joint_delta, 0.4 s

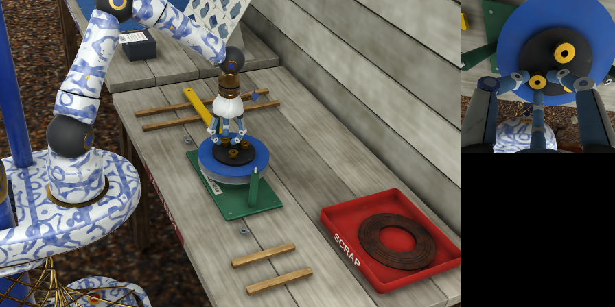R joints -48 34 -56 106 33 58 88, 496 41 142, 0 0 -100, -34 -94 0, 32, tips 0 -24 146, 20 12 147, -21 12 147. Torso joints 494. Base. Camera -40 -1127 1063, 34 72 -61, 92 -39 6

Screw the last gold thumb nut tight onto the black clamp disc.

R586444629504407460022501t500499500i501500500m500501499 T501 B500500500
